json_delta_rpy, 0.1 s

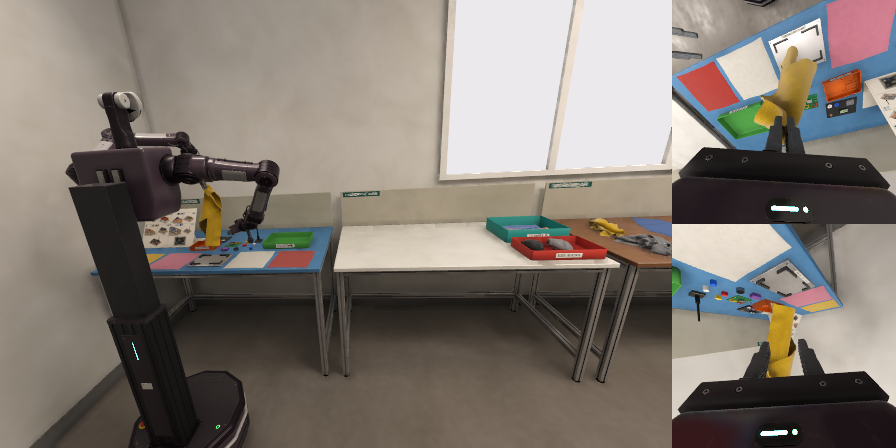R 415 -179 1068, 50 77 -40, -84 54 0, 40. L 568 29 1305, 22 -11 -97, 44 90 0, 5. Base. Camera -956 -895 1512, 95 9 -29, 8 -99 -6

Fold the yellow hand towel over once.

{"left": {"grip": 0.00}, "base": {"forward": 1.0, "left": -10.0, "turn_left": 0.0}}
